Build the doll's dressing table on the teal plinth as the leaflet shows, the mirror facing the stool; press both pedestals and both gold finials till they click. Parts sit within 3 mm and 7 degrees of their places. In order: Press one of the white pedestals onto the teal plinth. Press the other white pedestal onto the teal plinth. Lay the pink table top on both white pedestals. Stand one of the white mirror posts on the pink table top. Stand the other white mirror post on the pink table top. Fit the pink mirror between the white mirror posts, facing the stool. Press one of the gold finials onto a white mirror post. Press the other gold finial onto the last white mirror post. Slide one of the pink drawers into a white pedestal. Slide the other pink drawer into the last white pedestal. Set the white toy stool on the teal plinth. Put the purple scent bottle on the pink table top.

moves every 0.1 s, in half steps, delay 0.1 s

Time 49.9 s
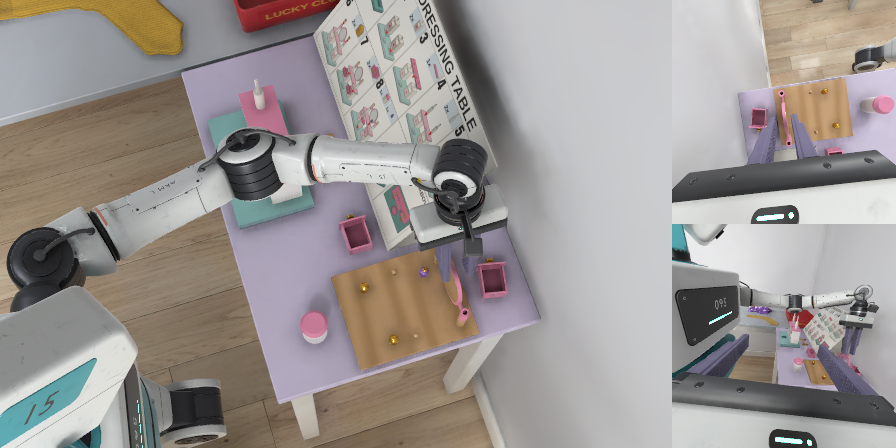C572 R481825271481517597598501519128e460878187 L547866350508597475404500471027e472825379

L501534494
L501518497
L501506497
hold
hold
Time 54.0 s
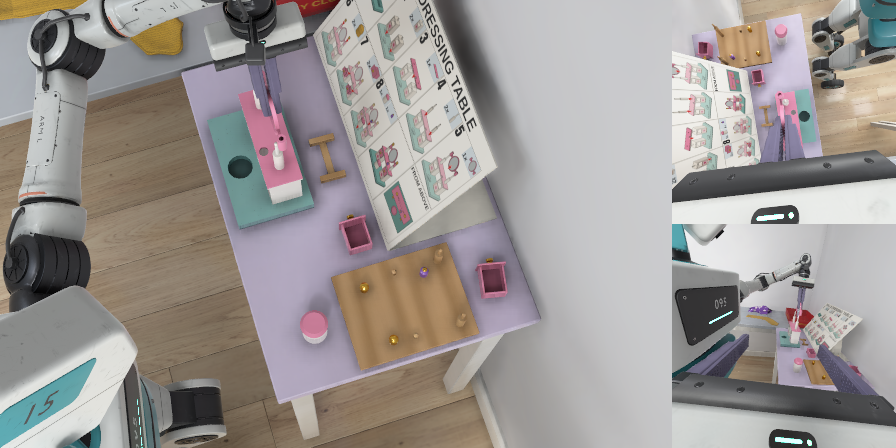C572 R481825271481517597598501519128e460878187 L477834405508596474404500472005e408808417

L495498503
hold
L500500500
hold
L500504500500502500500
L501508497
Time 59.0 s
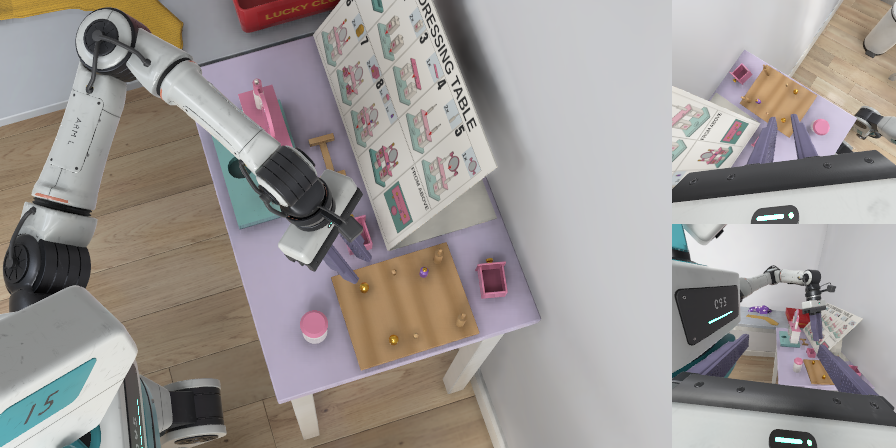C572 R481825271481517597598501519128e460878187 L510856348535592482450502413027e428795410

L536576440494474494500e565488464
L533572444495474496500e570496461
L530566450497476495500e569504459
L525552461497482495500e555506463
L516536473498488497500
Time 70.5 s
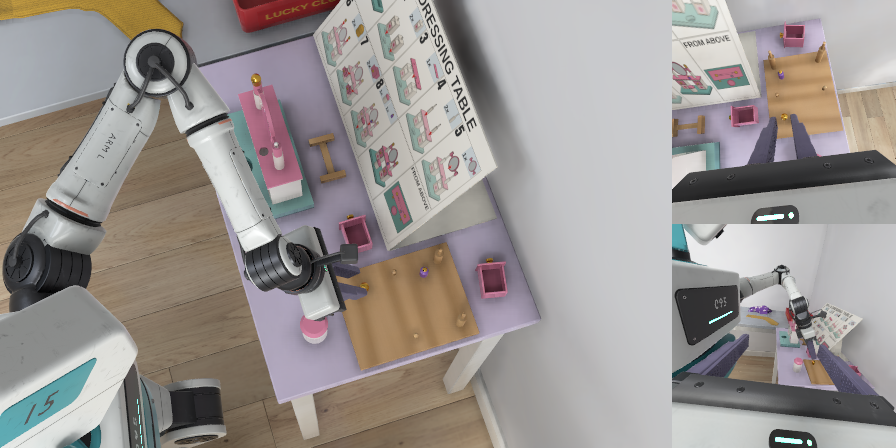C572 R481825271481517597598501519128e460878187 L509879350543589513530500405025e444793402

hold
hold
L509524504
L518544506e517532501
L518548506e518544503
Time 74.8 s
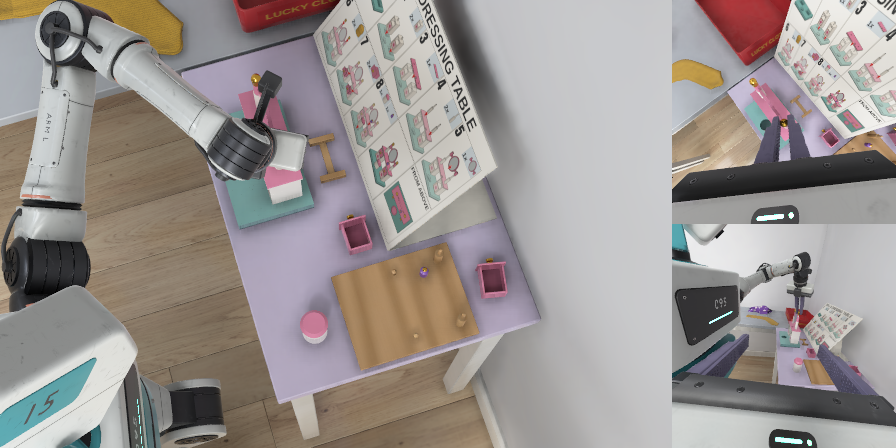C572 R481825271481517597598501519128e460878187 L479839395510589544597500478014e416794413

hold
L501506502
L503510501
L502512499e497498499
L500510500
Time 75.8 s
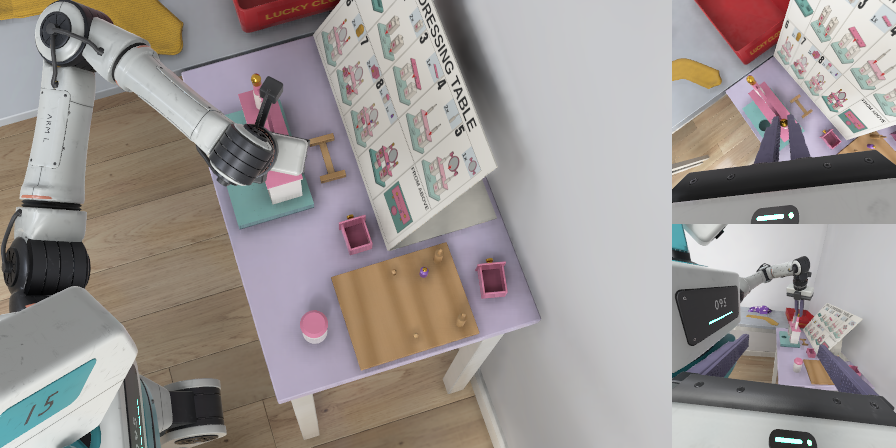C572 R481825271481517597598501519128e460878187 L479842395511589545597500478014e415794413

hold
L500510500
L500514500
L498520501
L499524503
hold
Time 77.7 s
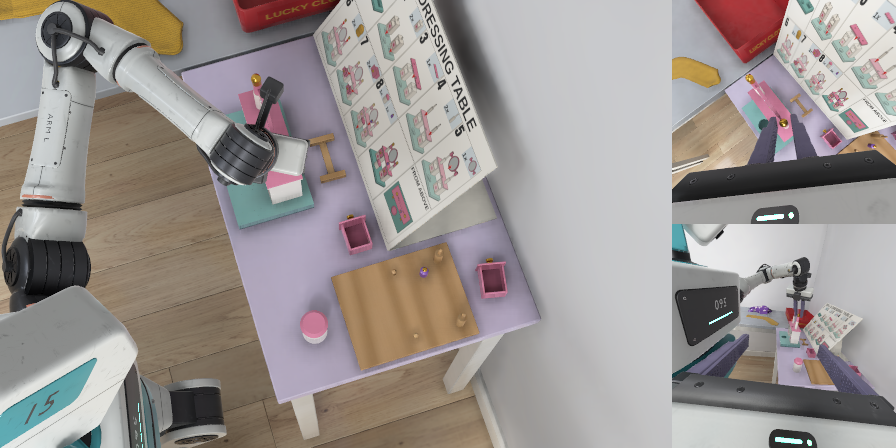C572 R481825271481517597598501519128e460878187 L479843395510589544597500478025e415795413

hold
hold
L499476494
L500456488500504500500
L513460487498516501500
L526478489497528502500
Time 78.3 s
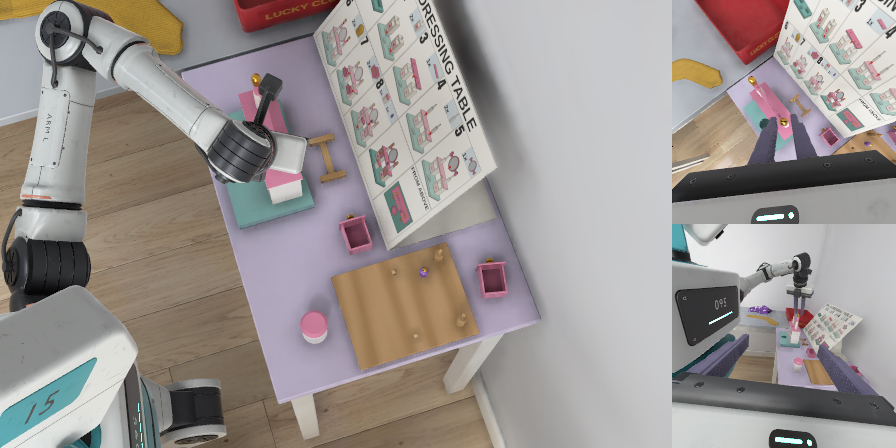C572 R481825271481517597598501519128e460878187 L479838394511589544597500476025e416793412

L534492491497536502500
L535498492497538502500e497502502
L534500493497536502500e498502501
L532502492497536502500e498504501
L532506492497538502500
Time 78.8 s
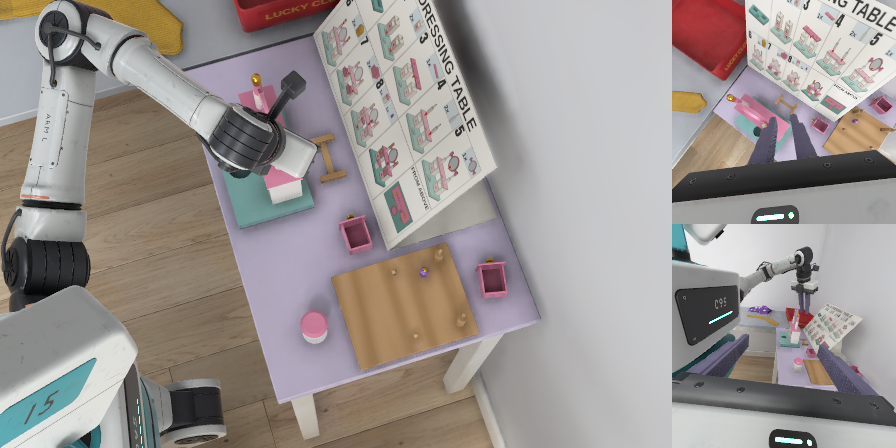C572 R481825271481517597598501519128e460878187 L488835392521591536585501447025e416792412

L528510492498538504500
L524516492498536504500
L520520495498536504500
L518522496499538503500
L517522494500538504500
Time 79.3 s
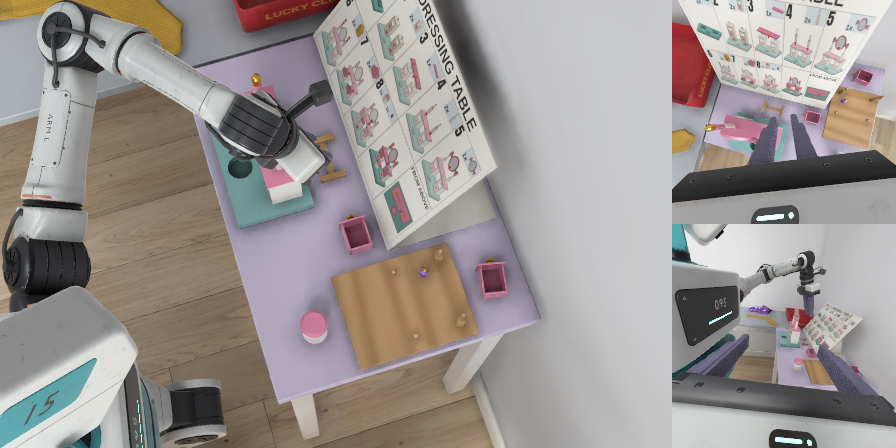C572 R481825271481517597598501519128e460878187 L495839389528593524561502421025e416796413

L515524493500536504500
L513526494500536504500
L511526495500538504500
L510526494500538504500e495508503
L508526495500536504500
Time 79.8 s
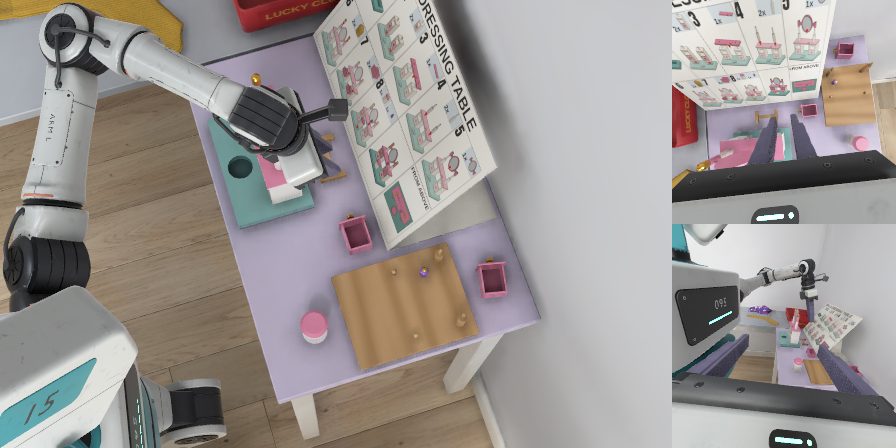C572 R481825271481517597598501519128e460878187 L499845388531594514529505404025e415800415

L510526496500536504500
L510528496500536504500
L508526495501536506500
L507526496501538506500
L507526496500538504500
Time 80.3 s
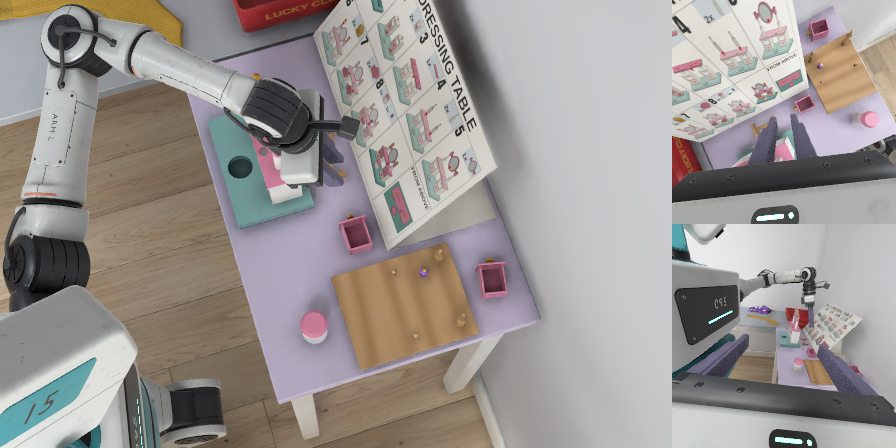C572 R481825271481517597598501519128e460878187 L502853387529596504495506400025e415802415

L505528497500536504500
L505528497500536504500
L507528496503536505500
L505528497503538505500e512496497
L505528497500538504500
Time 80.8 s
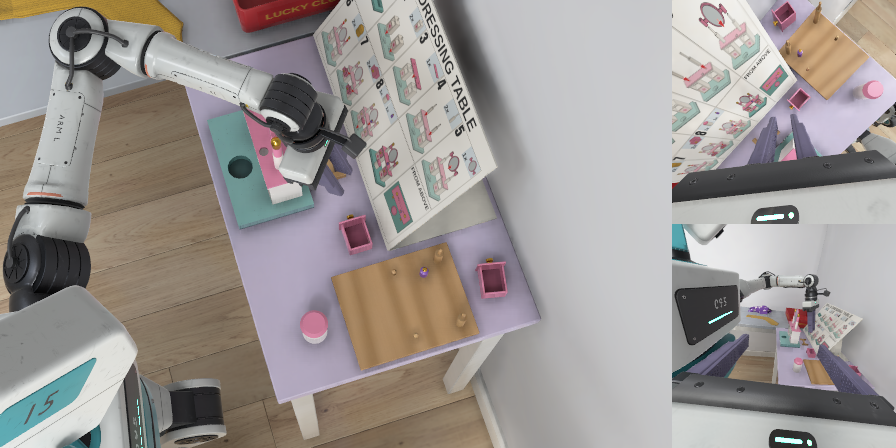C572 R481825271481517597598501519128e460878187 L503861386524597496460506409025e417804415

L505528497500536504500
L505528497501536506500
L505528497503536505500
L505530497502536503500
L504530500500536504500
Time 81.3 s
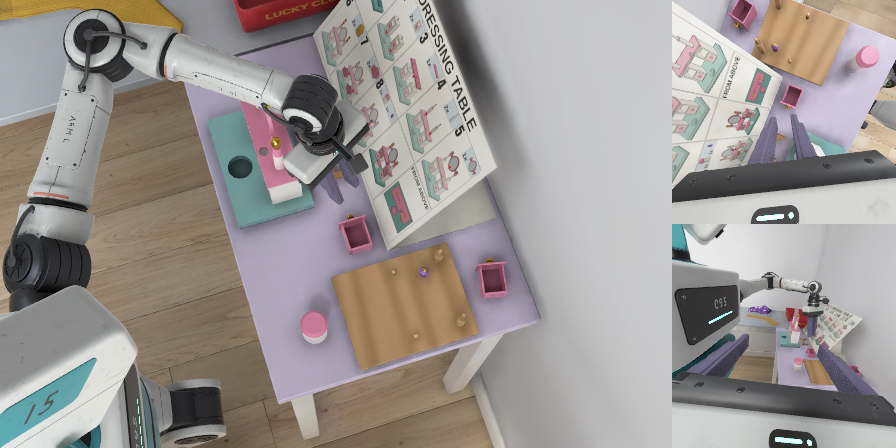C572 R481825271481517597598501519128e460878187 L505868385517598490430504429025e422804414

L505530497501538506500
L505532497503538505500
L504532500502536503500e525498491
L504530500500532504500
L503522498502524503500
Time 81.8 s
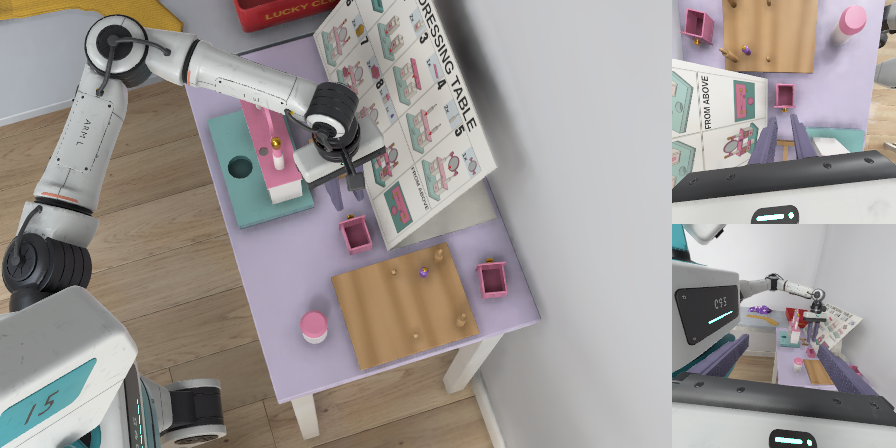C572 R481825271481517597598501519128e460878187 L506877384508599487409501457025e429804413

L502516499501516502500
L503508501500508500500
hold
hold
L499498498500500500500
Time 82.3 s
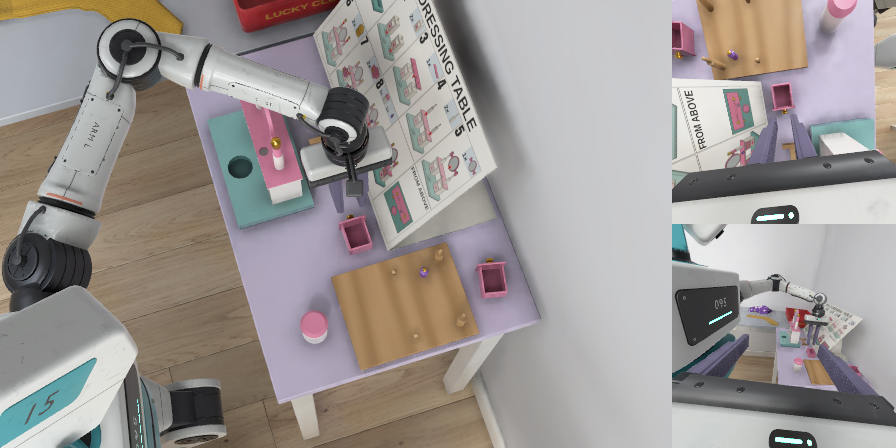C572 R481825271481517597598501519128e460878187 L507881384504599487405500470025e432805411

L499504498
L499524498
L498546497500502500500
L499552494
L500544496
L501524497
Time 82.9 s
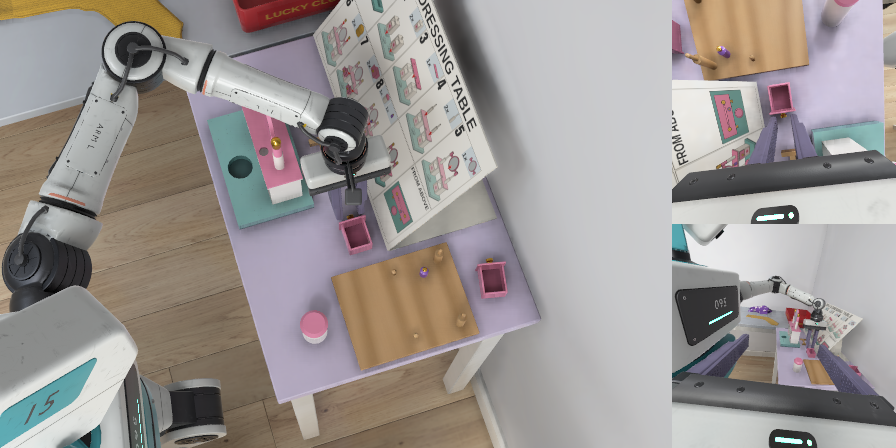C572 R481825271481517597598501519128e460878187 L507889383504599486404500471025e433807412

L500508500
hold
hold
L500500500500500500475
hold
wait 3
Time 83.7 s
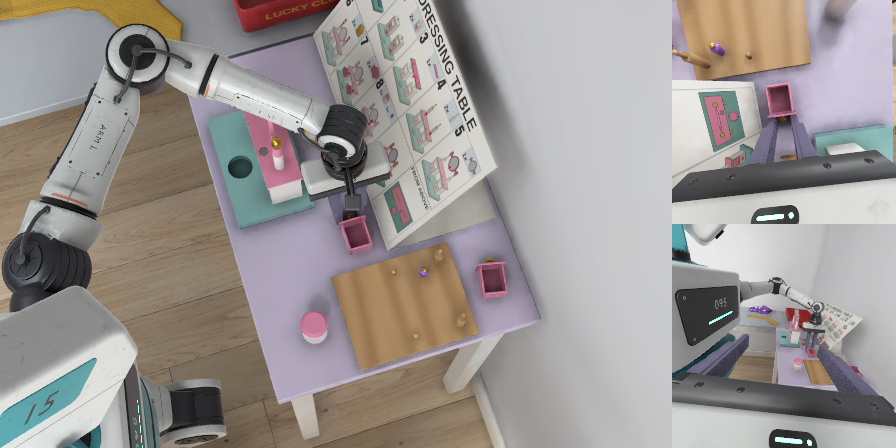C572 R481825271481517597598501519128e460878187 L507892383504599486404500471015e433808412

hold
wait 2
L500488500
L498472497500498500500
L487448487500488500500
L475428475500476500500e471474506
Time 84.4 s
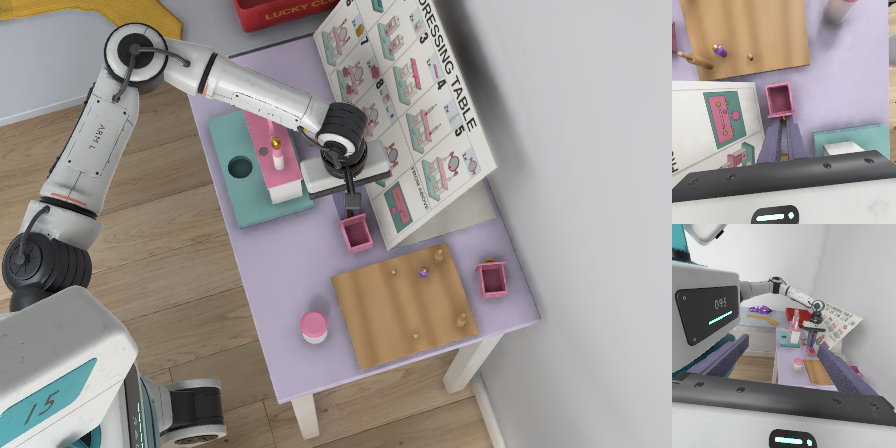C572 R481825271481517597598501519128e460878187 L506889382504599487404500471010e433807412

L465412467501468502500
L462408465499466503500
L463406464498466501500
L462406462498466501500
L459406464499464503500e481470496
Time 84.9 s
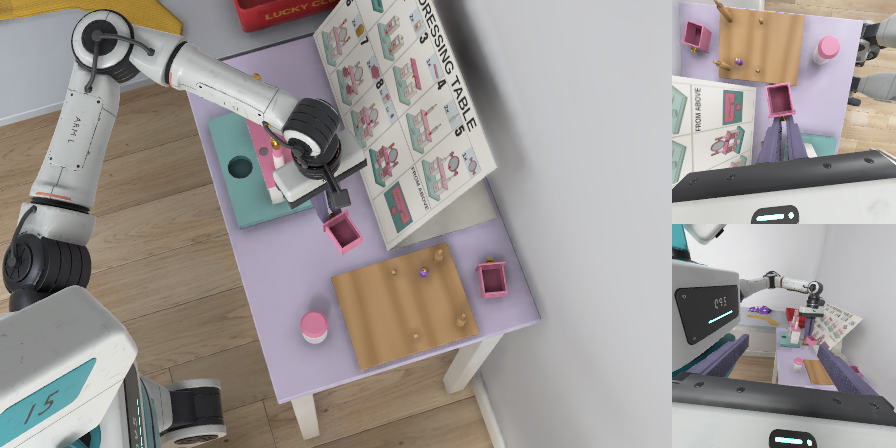C572 R481825271481517597598501519128e460878187 L498866374508599488417501445010e424801413

L456406466499464503500e482468494
L449412468499464503500e479472497
L442422470499462503500
L430436478498462501500
L419450484500462500500
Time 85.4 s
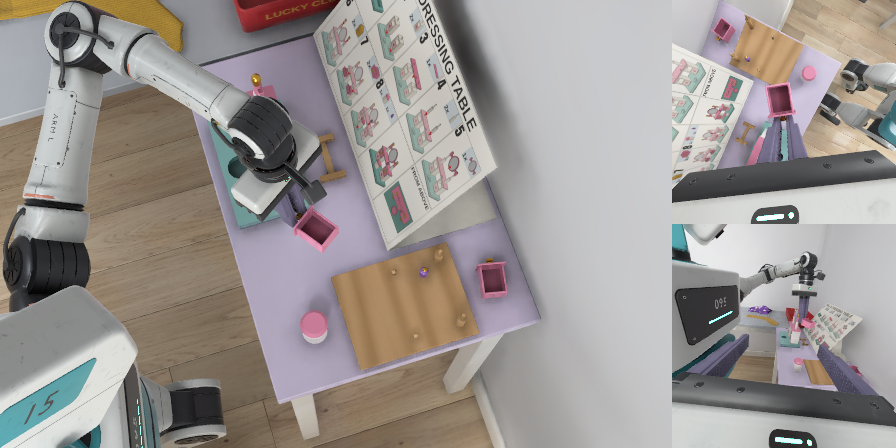C572 R481825271481517597598501519128e460878187 L485842365512599492441500420010e418794413

L409474498499462503500
L406500509499462503500
L421528521499462503500
L439550531499462503500
L459568540499464503500
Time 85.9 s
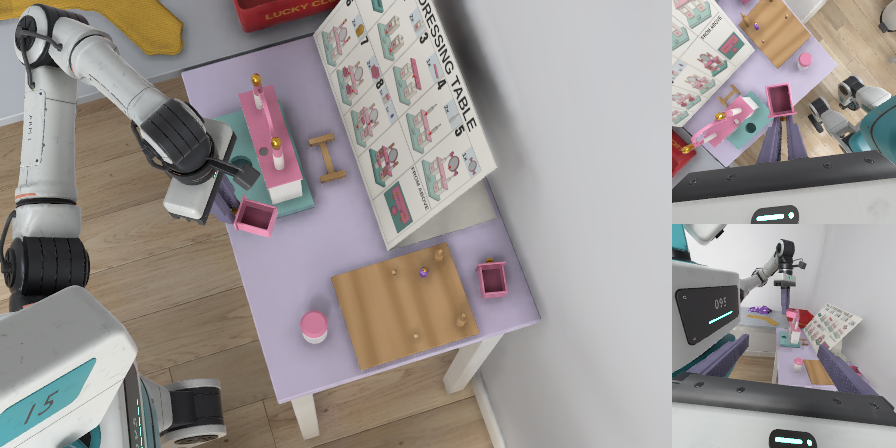C572 R481825271481517597598501519128e460878187 L462837366515599497473501404010e404803416

L475580546499464503500
L487588551501462502500
L495592553500464500500
L499590552502466499500
L502586548502468499500
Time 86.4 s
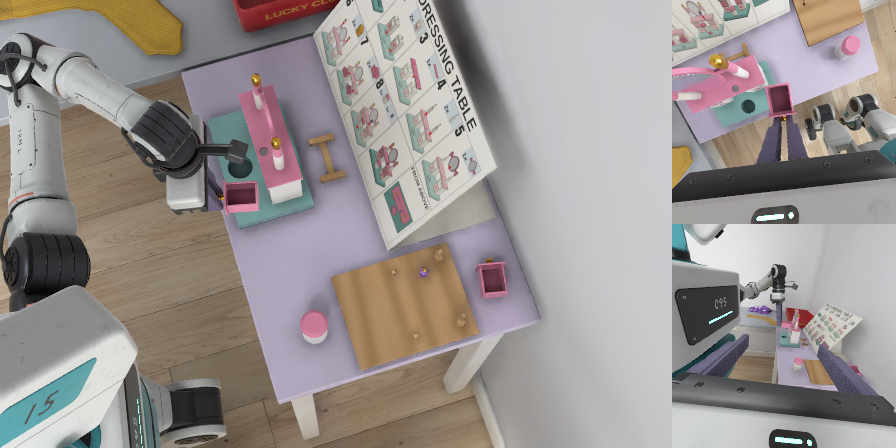C572 R481825271481517597598501519128e460878187 L455860379514599500508499400010e390826416

L503566538502476499500
L503544527502484499500
L501522513502492499500
hold
hold
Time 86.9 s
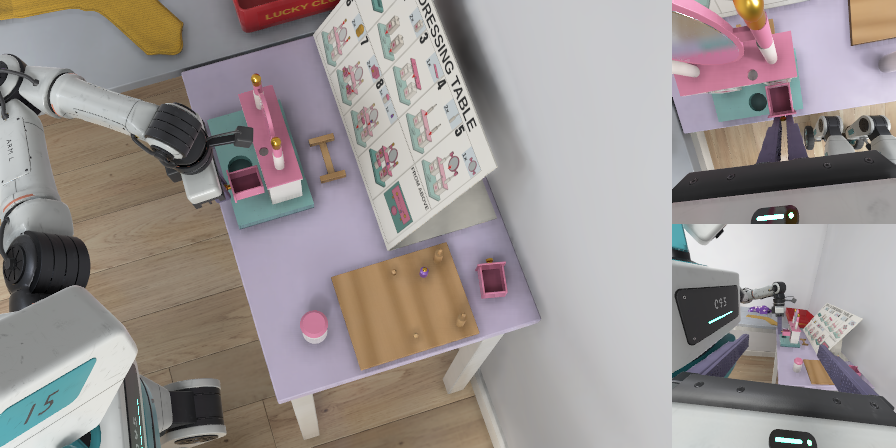C572 R481825271481517597598501519128e460878187 L455875387513599504528500404010e381833413

hold
L507500500500498500500
L513500502
L511500503
L511500503
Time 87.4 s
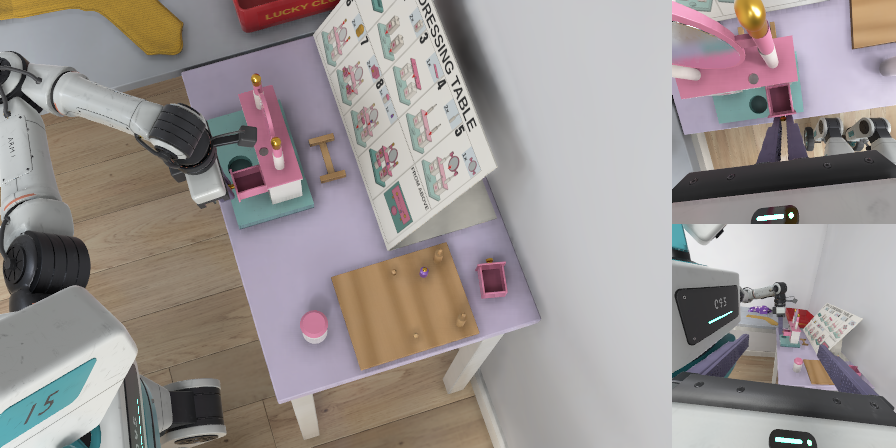C572 R481825271481517597598501519128e460878187 L457875388513599504529500404010e382832413

L512500504
L512500504
hold
L503500501
hold
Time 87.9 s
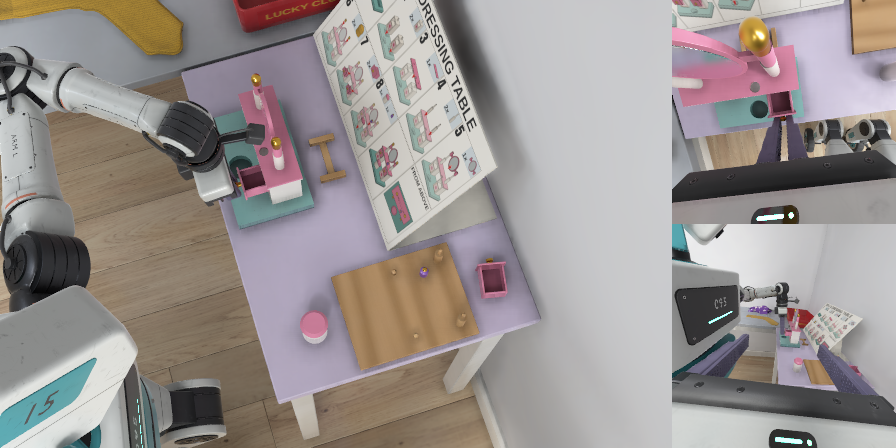C572 R481825271481517597598501519128e460878187 L460875389513599504529500404010e384830414

hold
L514500503
L529498508
L534500509
L532500510
L524498509
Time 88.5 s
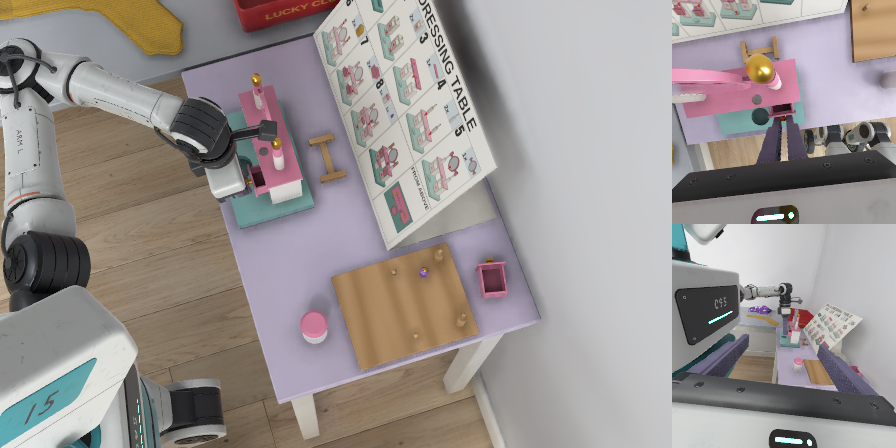C572 R481825271481517597598501519128e460878187 L465875390513599504529500404010e389826416

L515500505
L508502502
L506502501
hold
hold
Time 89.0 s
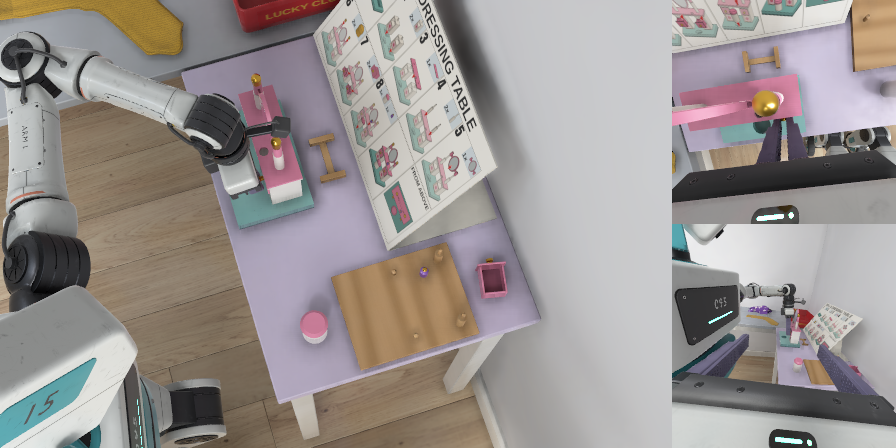C572 R481825271481517597598501519128e460878187 L469876391513599504529500404010e391823417

L503500501500500500516
hold
hold
hold
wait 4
L480486491500502500496
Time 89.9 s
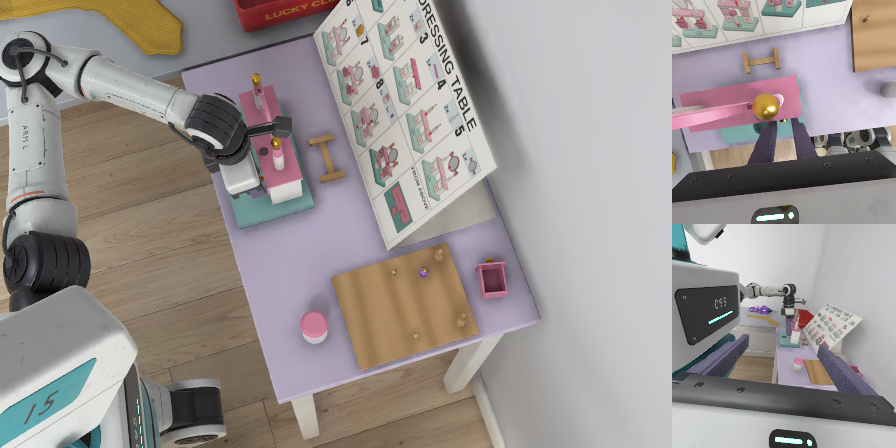C572 R481825271481517597598501519128e460878187 L469876391513599504529500404026e392823417

L466468483500504500500
L482446471504516500500
L508430460507528500500
L526428455507536500500
L535436457507536500500
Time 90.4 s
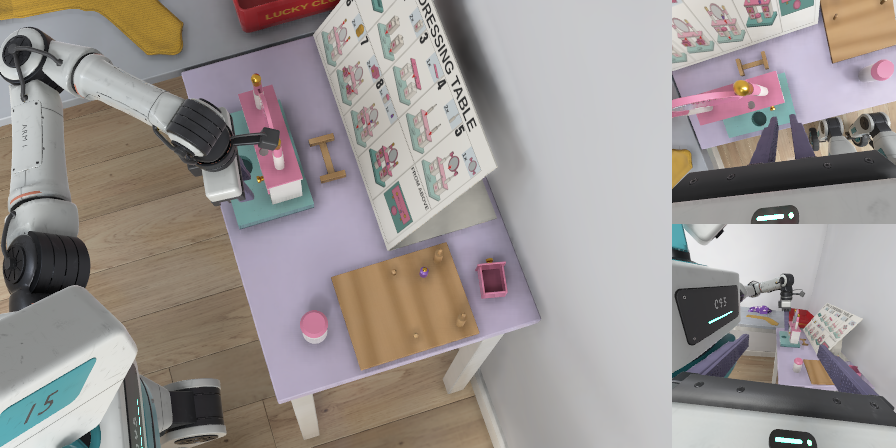C572 R481825271481517597598501519128e460878187 L466863384515599506514504401022e394821417

L546446460507536500500
L554454462509536499500e563430491
L560462465509536499500e562432485
L567470468508536497500e560438479
L577480469506536499500e563450477
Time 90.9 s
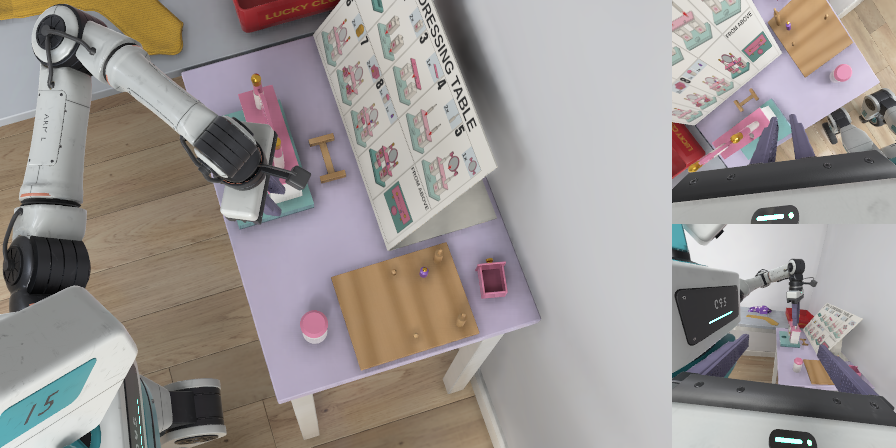C572 R481825271481517597598501519128e460878187 L481849373517598509479512403022e412802416

L584488472506536499500
L588498476508536497500
L592504478508538497500
L592510481508538497500
L591518483508536497500
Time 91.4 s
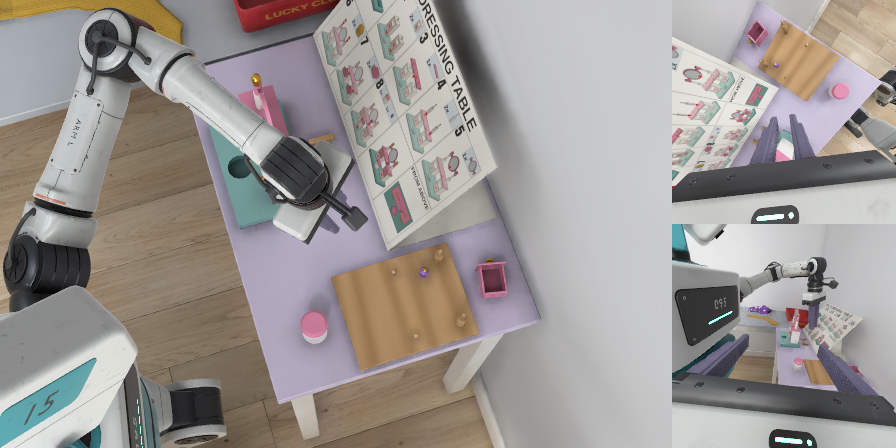C572 R481825271481517597598501519128e460878187 L504848366520598509447519417022e431791408

L589526487510536496500e556496470
L586532491510536496500e554500469
L584538495508536497500e550510471
L583544498508536497500
L583550500510536496500
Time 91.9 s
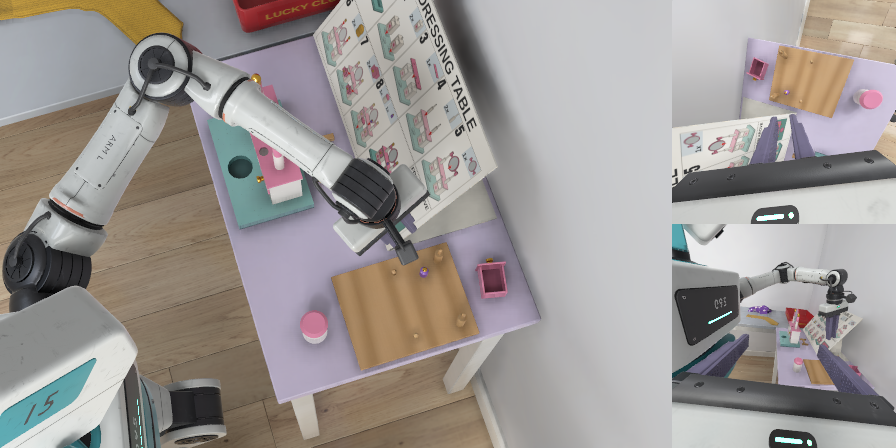C572 R481825271481517597598501519128e460878187 L528856363524597509422525442022e447791399

L579554502510536496500
L578556504508536497500
L576558505508536497500
L573558504508536497500
L570554506508532497500
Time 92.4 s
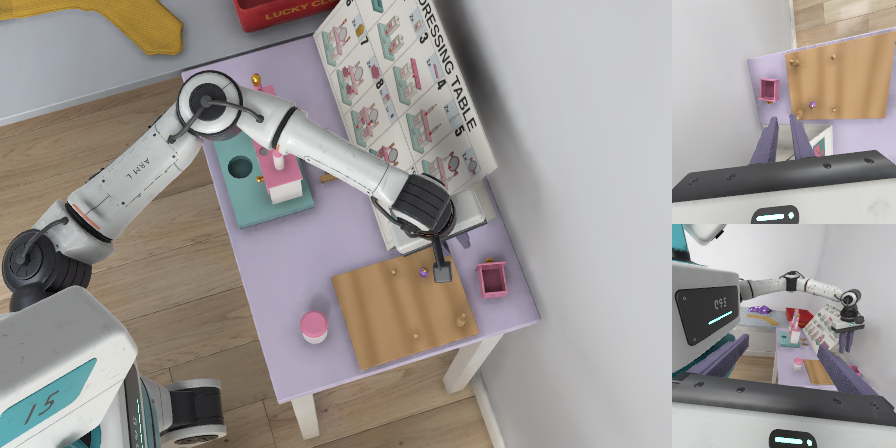C572 R481825271481517597598501519128e460878187 L549871363528596508408529474022e461799390

L555542506507524496500
L538530505505518497500
L519516504
hold
hold
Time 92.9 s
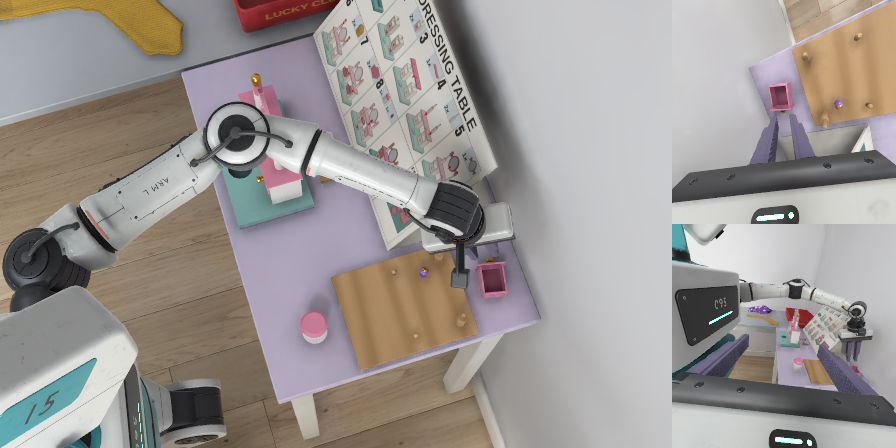C572 R481825271481517597598501519128e460878187 L560879363530595506405530491022e469807382

hold
hold
hold
L504514502
L509528504
L514540503500502500500
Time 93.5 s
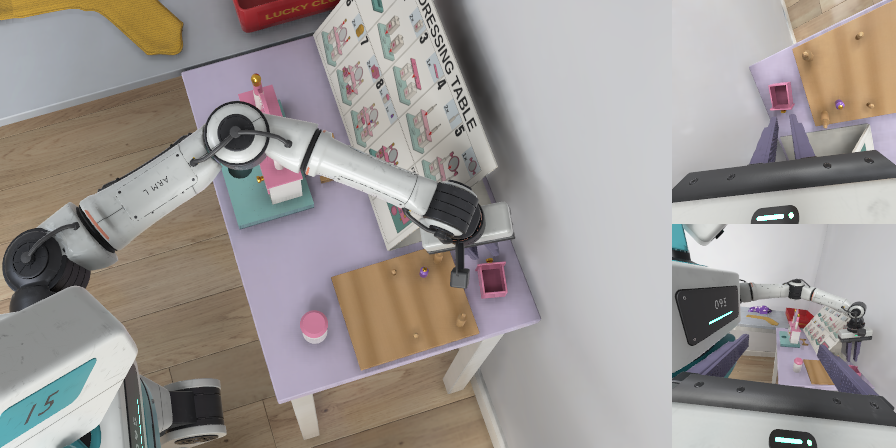C572 R481825271481517597598501519128e460878187 L561880363530595507405531491022e469808382

L514542500
L511536503
L508526502
hold
L500504500
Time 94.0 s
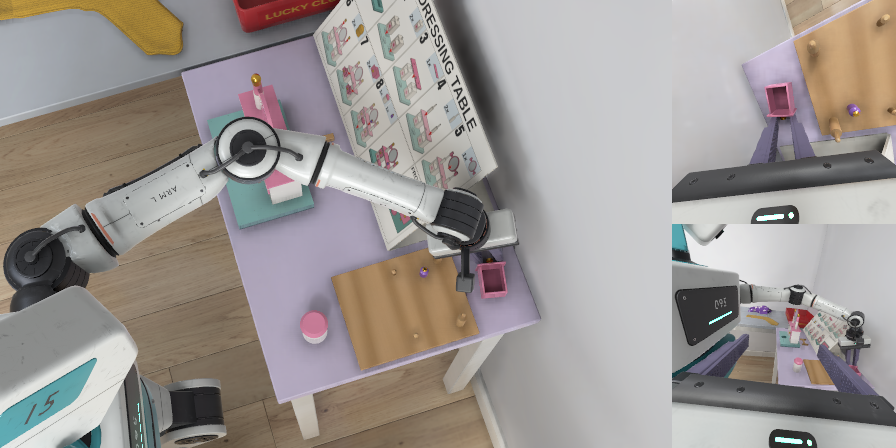C572 R481825271481517597598501519128e460878187 L564890364530595506405531492022e472814379

hold
hold
L500500500500500500478
hold
hold
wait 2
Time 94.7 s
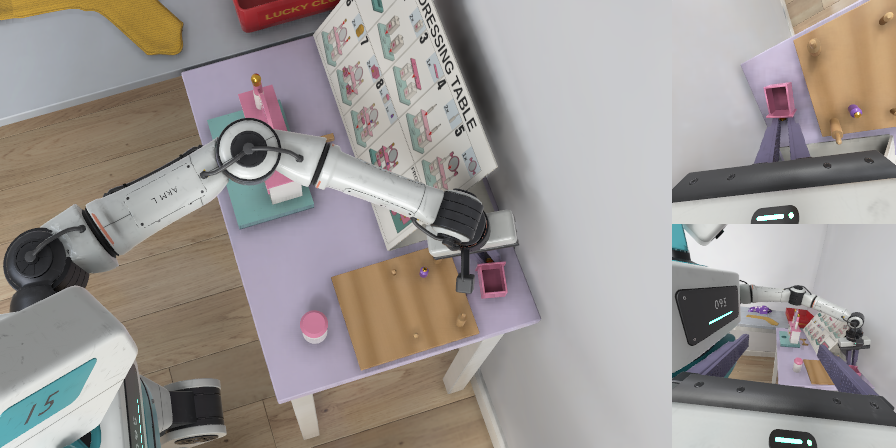C572 R481825271481517597598501519128e460878187 L564891364530595506405531492011e472814379

hold
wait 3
Le499510503
Le497524507
Re500502500 Le497532507
Re498500501 Le498532504
